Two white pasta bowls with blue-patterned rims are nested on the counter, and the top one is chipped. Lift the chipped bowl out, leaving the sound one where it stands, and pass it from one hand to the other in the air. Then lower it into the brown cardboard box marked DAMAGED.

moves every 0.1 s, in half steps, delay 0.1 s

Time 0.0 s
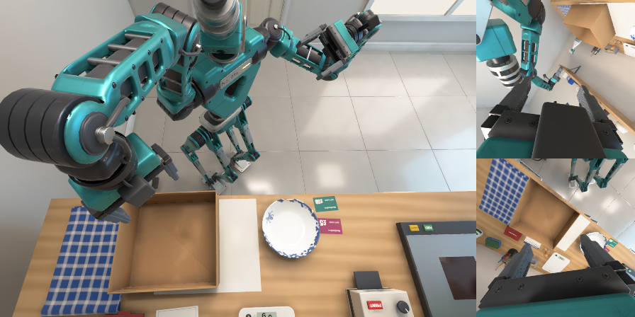C565 R462594277500600500569500573094e471567344 L550605374419509442557536426094e600668435

hold
Re510504497
Re527510491
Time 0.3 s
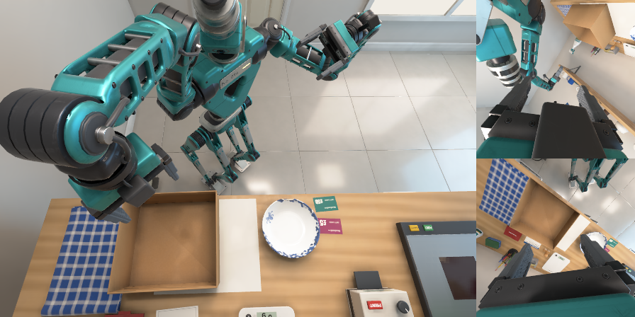C565 R462594277500600500569500573094e471567344 L550605374419509442557536426094e600668435

Re535514488
Re536516486
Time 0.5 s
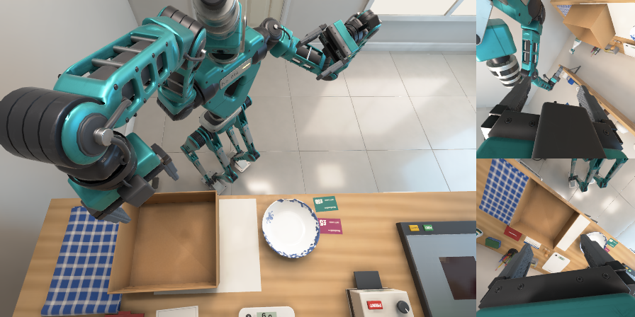C565 R462594277500600500569500573094e473568344 L550605374419509442557536426094e600668435

Re535518484
Re533518481
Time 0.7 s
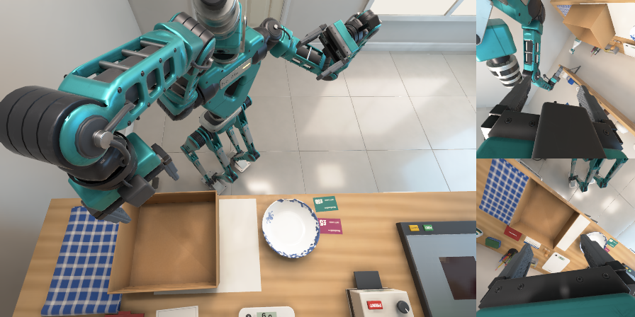C565 R462594277500600500569500573094e479571341 L550605374419509442557536426094e600668435

R507506499499496502460e530516488 L500506494499502497460
R519518495497488501460e528512500 L500514483496504490460
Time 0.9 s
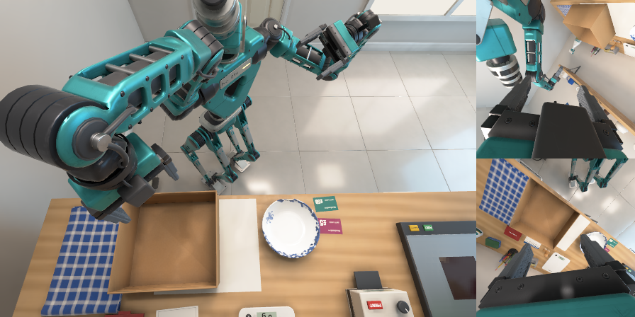C565 R462594277500600500568500573094e481572340 L550605374419509442557536426094e600668435

R532532489495480502460e528510511 L504526469492508482460
R545544485494474504460 L504534458491510475460
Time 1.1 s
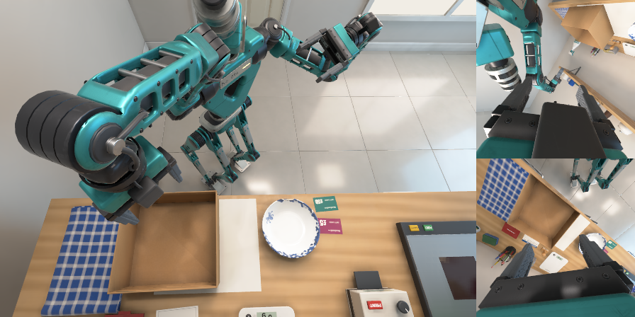C565 R465597276499600499564502577085e484573340 L550607371418512444557531424085e600668434

R554550483494468504460 L504540452490512472460
R557552482492466503460 L505542450488512470461
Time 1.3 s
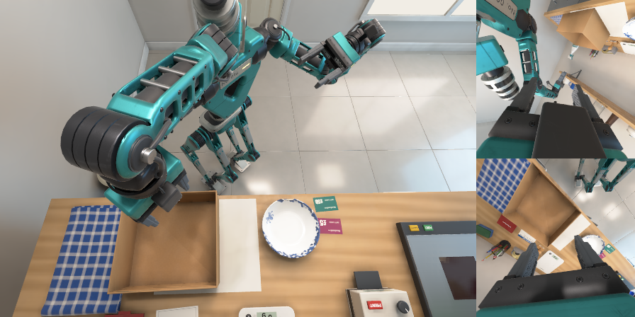C565 R470602274498600496555504583067e488575342 L550611366417518447556522420067e599667430

R557552482492466503500 L505542448488512470500
R556550484492466503500 L507542449488512470500
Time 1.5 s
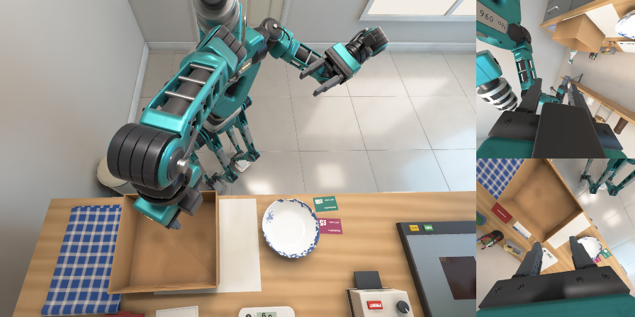C565 R477608272497600493544508590049e492576344 L551616361417525450554512417049e598667425

R559550482492466503500e526512517 L507542449489512468500
R559552482492466503500 L505544448489512468500
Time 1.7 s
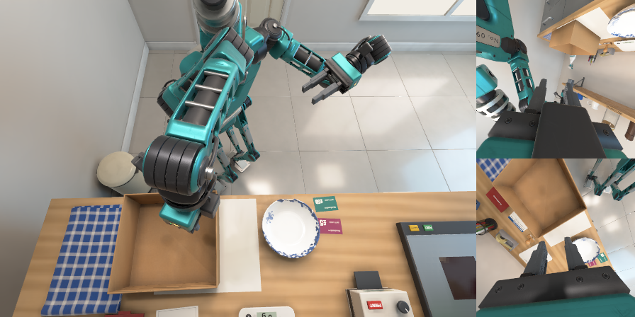C565 R483614270497599490531511594032e496579346 L551621355418533453551503414033e597665421

R556552484492466503500 L505542448488512470500
R556552484492466503500e513508510 L507542449488512470500
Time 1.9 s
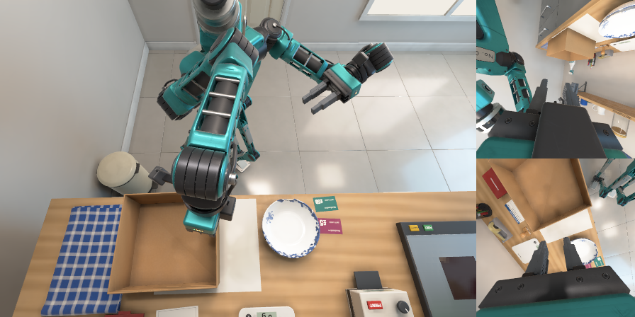C565 R489619269497599487519514597032e498580347 L552626349420541455546493411033e597663418

R557552482492466503500e505502509 L509542450488512470500
R557550482492468503500e500498506 L507542449488512470500
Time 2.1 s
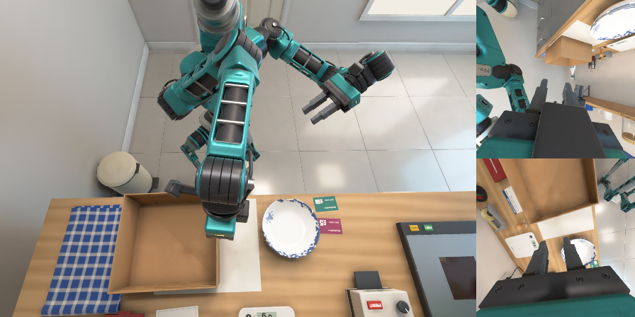C565 R496625267498599484505516598032e500581348 L553630344423548457540484410033e596662414

R559552482492466503500e502500501 L508542447488512470500
R559552482492466503500e505506498 L508542447488512470500
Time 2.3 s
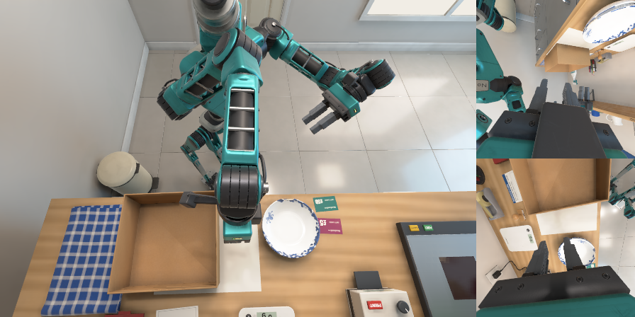C565 R504633264499598480489520597032e501581349 L554636336428556459531474409033e594659409

R558552484492466503500e507508494 L508542447488512470500
R558550484492466503500e510512491 L510540448488512470500
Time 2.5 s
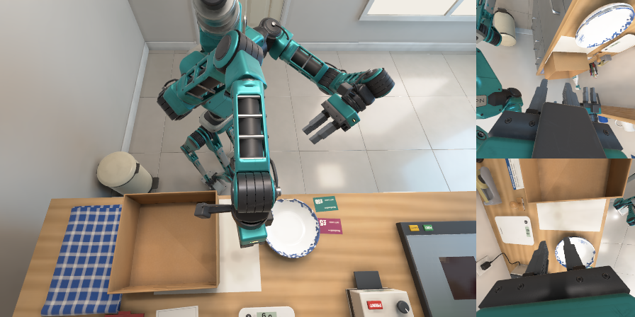C565 R509637263500597478479522595032e501582348 L555640332432561460525468409033e593658407

R559550482492466503500 L510540448487512469500
R559552482492466503500 L510542448487512469500
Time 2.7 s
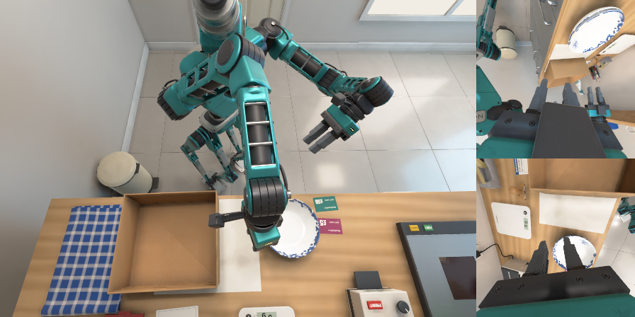C565 R515643261501597475467524591032e502583347 L556644326437567460517462409033e592656404

R559552482492466503500 L509540445488512470500
R559552482493466501500 L509540445488512470500
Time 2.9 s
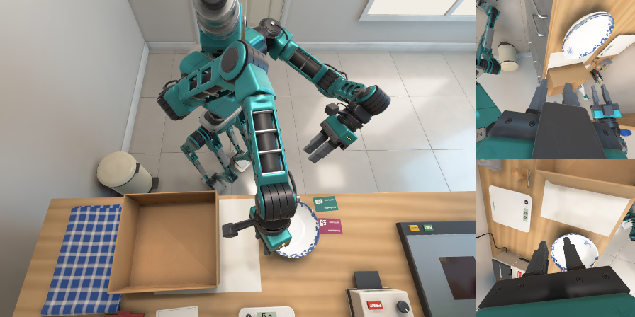C565 R521649259503596473455526585032e504585346 L557649320443572460507456411033e590655401

R558552484493468501500 L510540448487512469500
R558552484492466503500 L509542450487512467500
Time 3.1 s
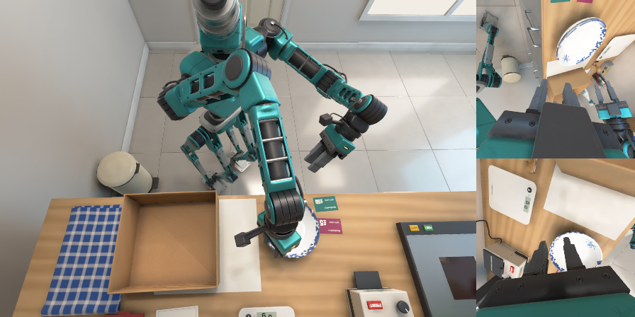C565 R528654257506596471444527578032e506588344 L558653314450576459497452412033e588653398

R553552485492466503500 L509542450488512470500
R549554485492466503500e507520477 L508542452488512470500
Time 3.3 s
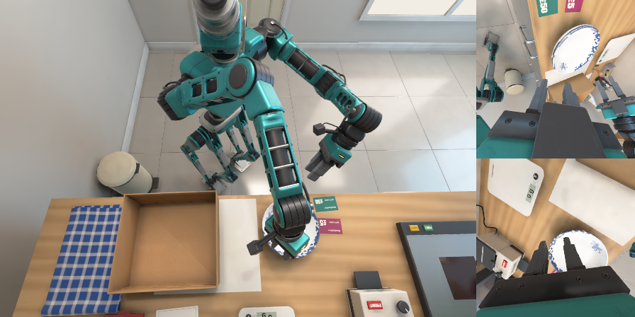C565 R534660255509595469434528569032e508591342 L559658309458580458487449415033e587652396

R539554488492468503500 L506546459488512470500
R528554490492468503500 L504548469488510471500
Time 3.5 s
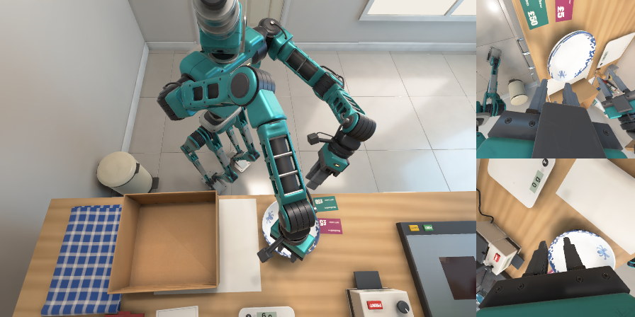C565 R539666254511594468425529559032e509594339 L560663304465583456477447418033e585651393

R516546491493472501500 L500544478490508477500
R507534494496482500500 L499534487494508483500
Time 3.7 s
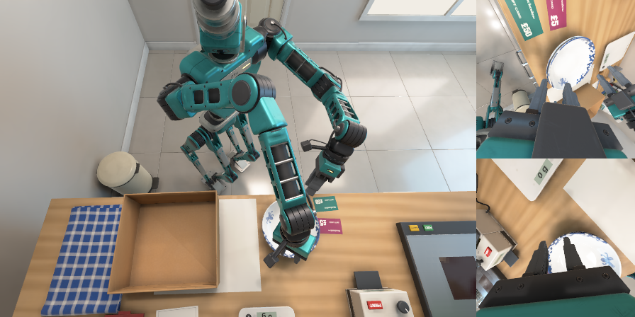C565 R542672253514593467418530549032e510596336 L560668301472584454468447422033e583652393

R501522498497490501500 L498520495496504490500
R500510500498494499500 L501510498
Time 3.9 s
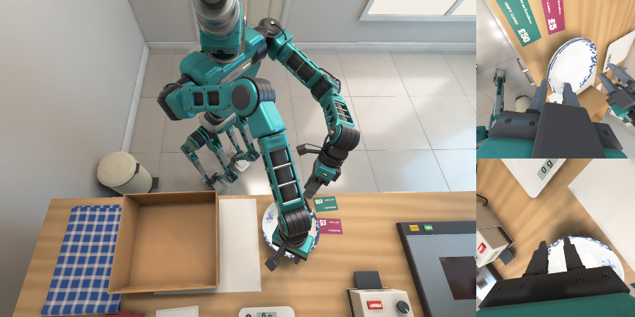C565 R542676252516593466415530543032e510597334 L560672299476585453463447424033e583653393

R502502501
R500500500500500500500
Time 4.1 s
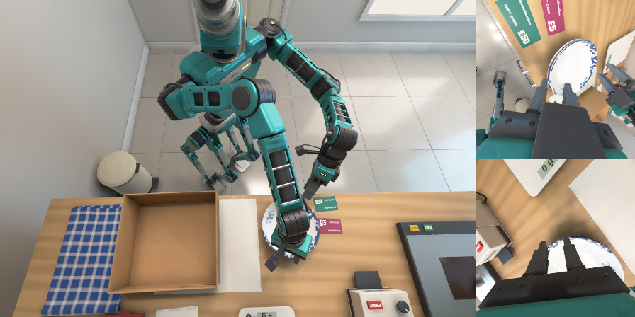C565 R542676252517593466415531542032e510597334 L560672299476585452463447424033e583654393

R500500500
hold
hold
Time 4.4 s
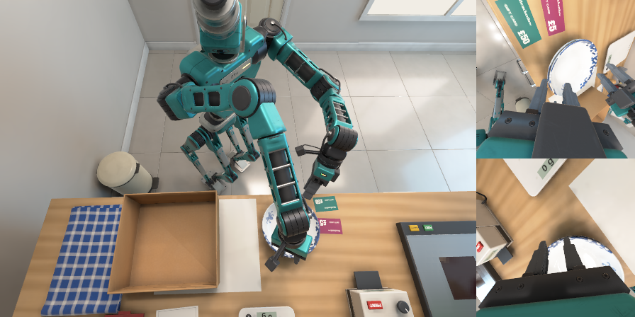C565 R543676252516593466415530542032e510597335 L560672299476585452463447424033e583654393

R500514500
R500530500
R500534500
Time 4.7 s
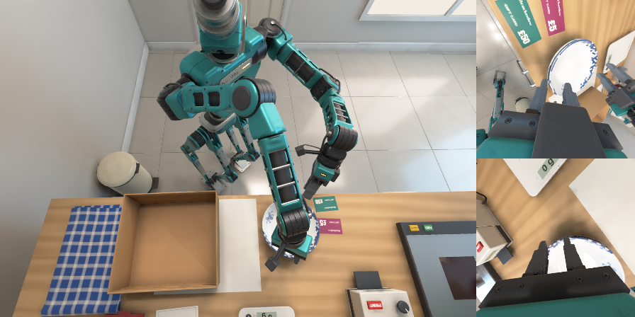C565 R543677252516593466415530542032e510598334 L560672299476585452463447424033e583654393

R501528503
R502522505
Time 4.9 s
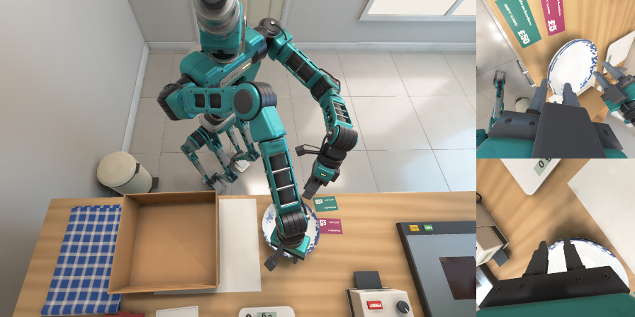C565 R543681252516593466415530542032e511599334 L560672299476585452463447424033e583654393

R503518508 L498502499
R506520513 L495514491
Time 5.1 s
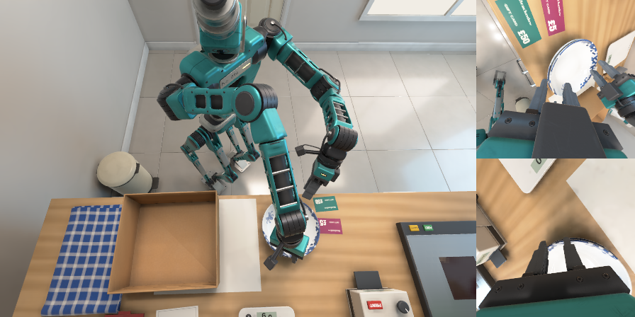C565 R543683252516593466415531542031e511600334 L560672299476585452463447424033e583654393

R506524513 L492528482
R503516508 L491532479501500498500
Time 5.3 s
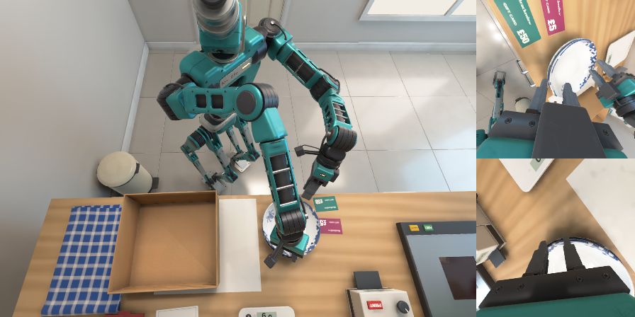C565 R543685254516593466415531542031e513601335 L559674298476585452463447424033e582655392

L490532481
L492530482
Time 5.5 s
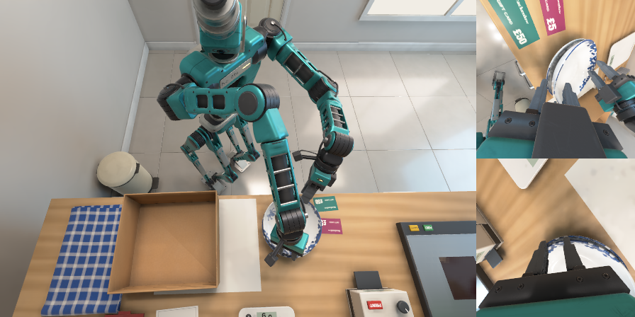C565 R544686254516593466415530542031e513602335 L558678296477585453462447424033e580655390

L493528484
L495516491
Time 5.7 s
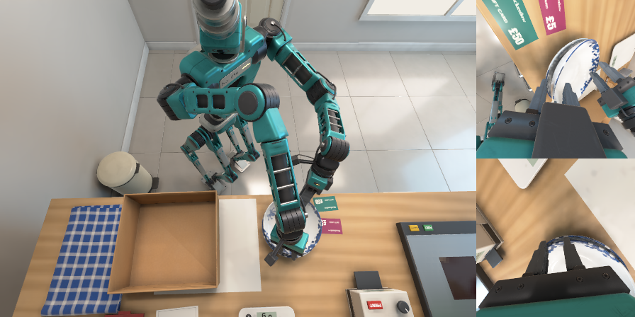C565 R544686254516593466415530542031e513602335 L557681294477585453462447424033e579656389

hold
hold
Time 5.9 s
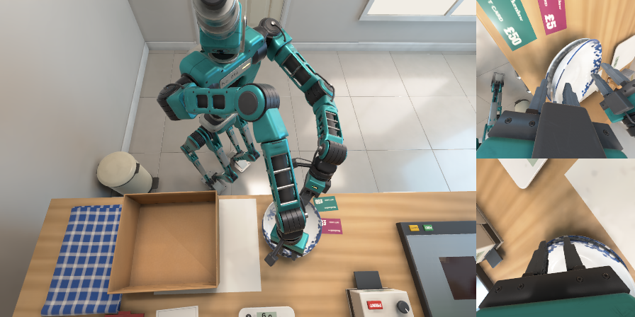C565 R543686254516593466415530542031e513602335 L556682293477585453462447424033e578657389

L503500499500500500467
hold
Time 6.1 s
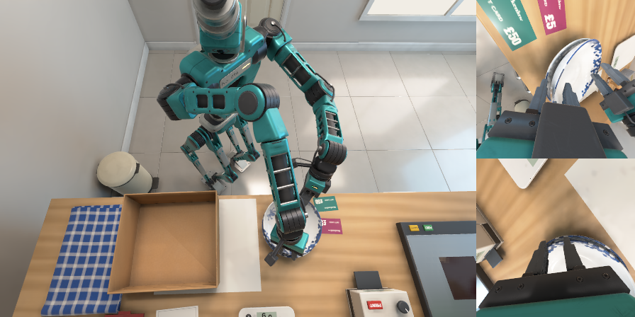C565 R544686254516593466415530542031e513602335 L557682293477585453462447424030e578657389

L500500500
hold
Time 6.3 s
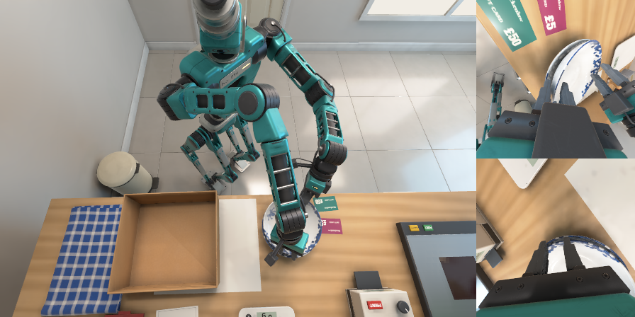C565 R544686254516593466414530542031e513602335 L557682293477585453462447424012e578657389

hold
hold
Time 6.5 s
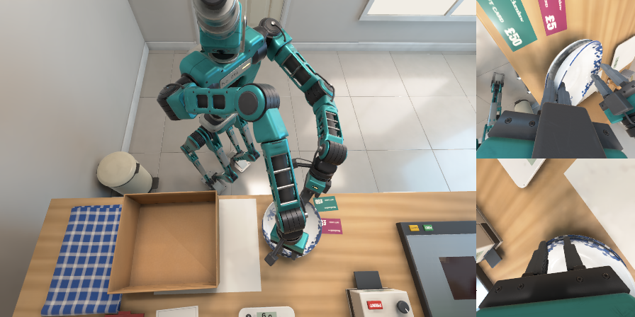C565 R543686255516593466415530542032e513602335 L557683293477585453463448423009e579657389

hold
hold
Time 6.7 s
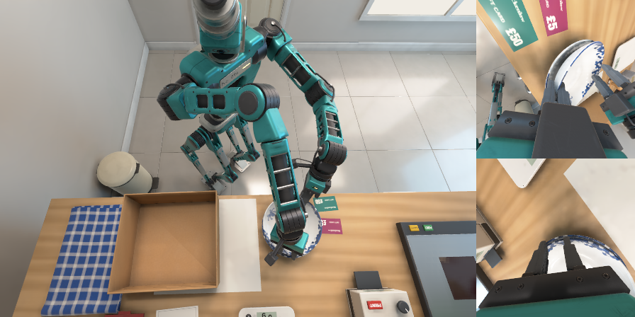C565 R543686255516593466415530542032e513602335 L557683293478586453463448423008e578656389

hold
R499472493
R492444482501498498500 L498496499
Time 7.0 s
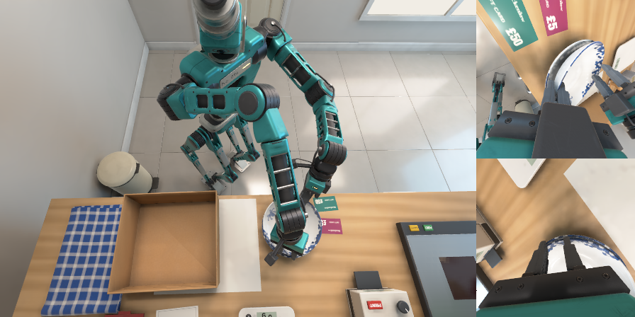C565 R543686255516593466415530542032e513602335 L557683293478586454463449423008e578656389

R479440466500490494500e475478481 L500486500495498502500
R469456458499480491500e468480466 L501476503
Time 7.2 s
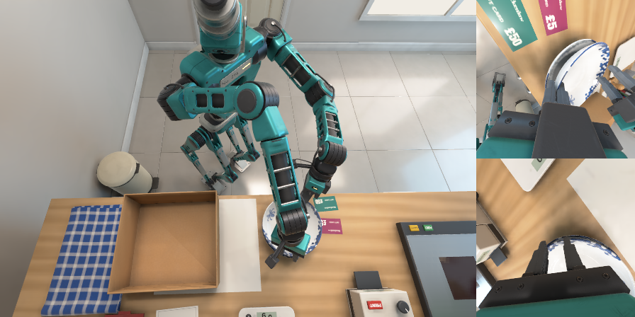C565 R543680253517593466414530542032e512600335 L557683293477586454462448423006e578656389

R468460472500472489500e465474473 L504472501497496503500e503498503
R469456496501470487500e467466491 L501468503495494502500
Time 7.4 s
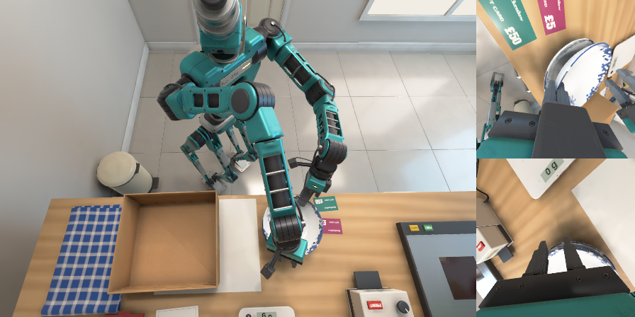C565 R540675248522592468413533536032e508597332 L557681294477585452463447423006e579656389

R469452518501470486500e472462506 L498466506493494501500
R469452529501468486500e475464514 L498462506493494501500
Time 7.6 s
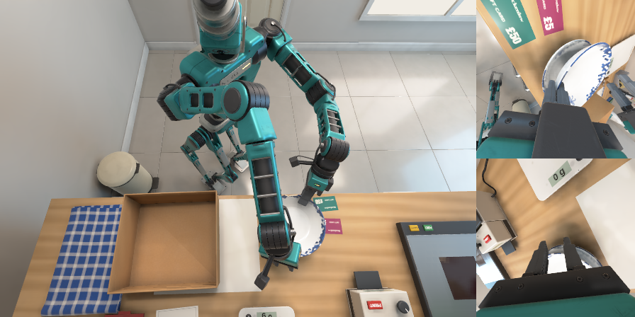C565 R536671247530591471411537526032e505594330 L557678294478584451465446423006e579656389

R470452531501468487500e478468517 L495464507494492504500
R470452533501470487500e481472516 L491464505494490504500
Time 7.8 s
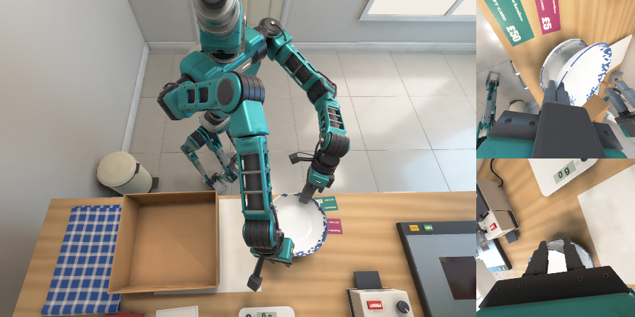C565 R532664251540589477411544512032e501588333 L556673295479583449468445423006e580654390

R469450535501470487500e478472513 L489464506493490501500
R467448534501470487500e468470509 L486462507493490501500
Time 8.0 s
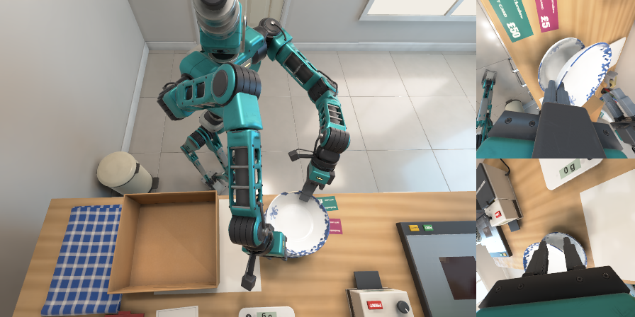C565 R530660254545587481412547505032e500586334 L556670295480582447471443423006e581654390

R464446535501468487500e469474507 L486464509492488503500
R464446537501468487500e469474507 L483464510492488503500
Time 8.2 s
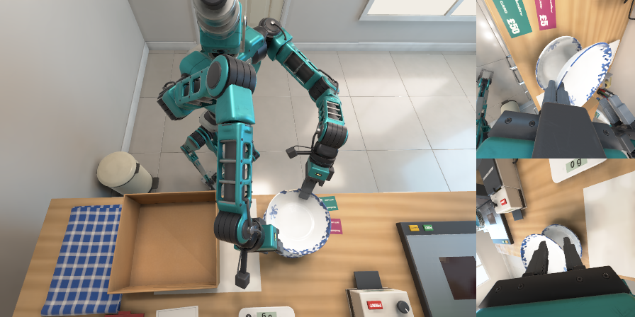C565 R525653259553584488415552493032e495582335 L554665296483581444475441423006e582653391

R466446538501470487500e469476507 L479466509492488503500
R467452539501470487500e477482504 L479468509492488503500
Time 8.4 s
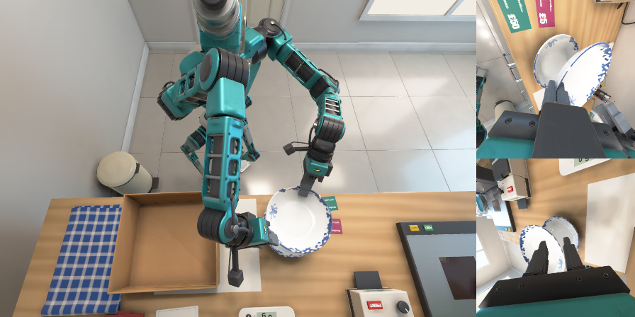C565 R522648262557582493418555485032e493580336 L553662297484580442478440423006e582652391

R480476533503472488500e485494494 L482474508493490501500
R497502525502476490500e499504487 L487478506493494501500
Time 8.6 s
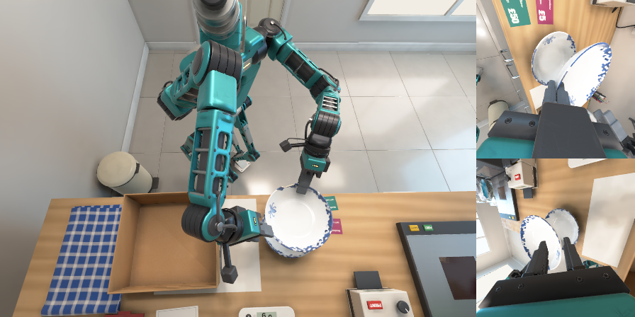C565 R518642267562578501425560474032e489578336 L550658298487578439484438424006e582651391

R507522514501482492500e515516484 L490484503495494502500
R512526507500490496500 L492486503495494502500
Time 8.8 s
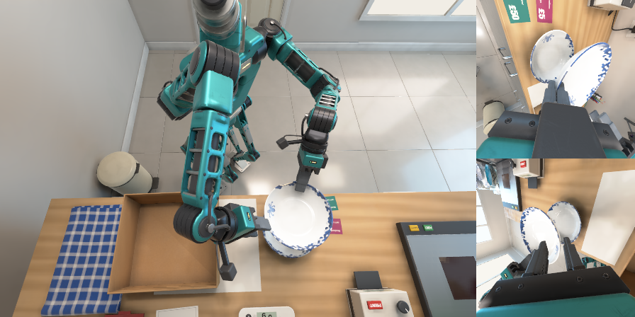C565 R518642269564577506428562469032e490578336 L549657299488577438485437424006e582651391

R509518504501496498500 L495490502
R504506501 L497494501
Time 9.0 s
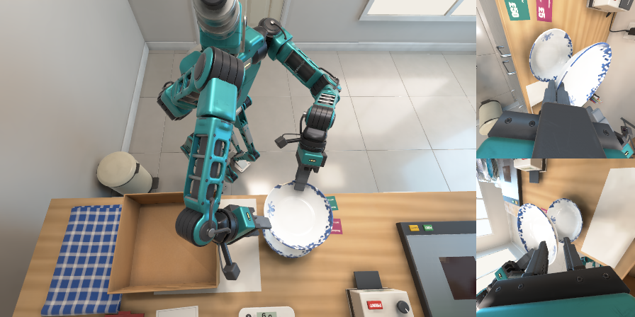C565 R519645270565575509431564466032e492580334 L548656299489577437487436424006e582651391

hold
hold
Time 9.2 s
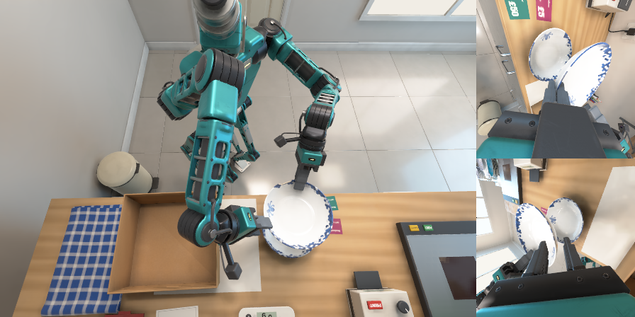C565 R519646270566575509431564466032e492580334 L548655299489577437488436424006e582651391

hold
R509512499496500499500
R517524500490500498500
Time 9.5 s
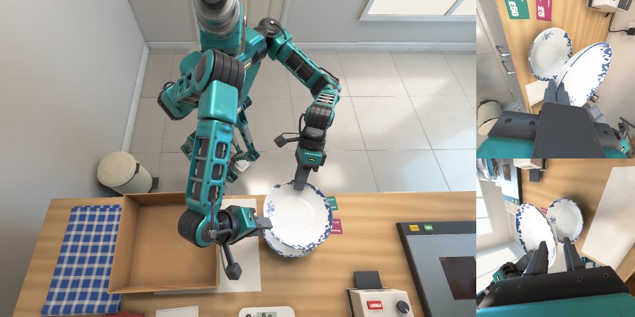C565 R520646270566575509431564466032e492580334 L548655299489577437488436424006e582651391

R523530501
R525528501
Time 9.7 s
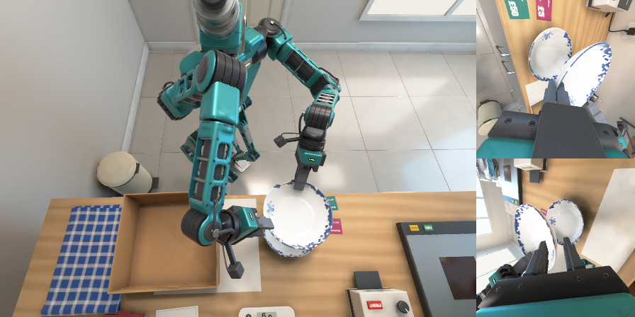C565 R521649270566575507432564464032e493581334 L548655299489577437488436424006e582651391

R525526503
R520524504
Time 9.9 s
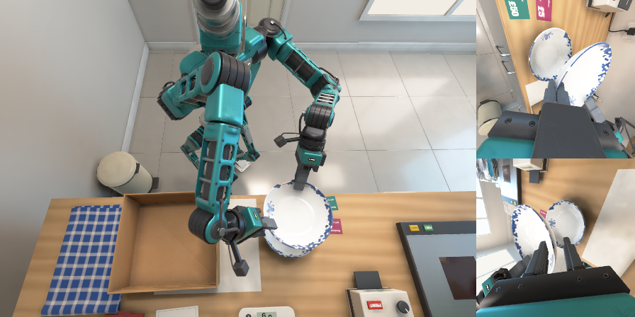C565 R524652270566575506432563463032e495582334 L548655299489577437488436424006e582651391

R512514503
hold
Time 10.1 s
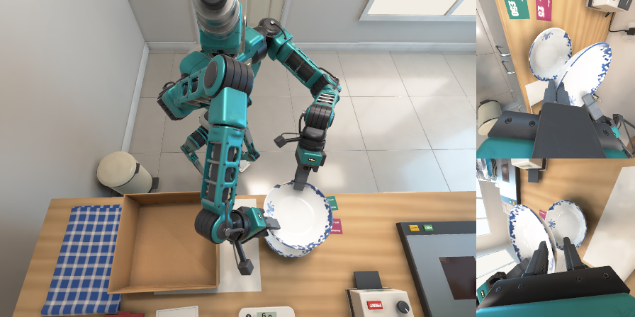C565 R527655270566575506432563463032e496584334 L548655299489577437488436424006e582651391

hold
R500498500500500500468
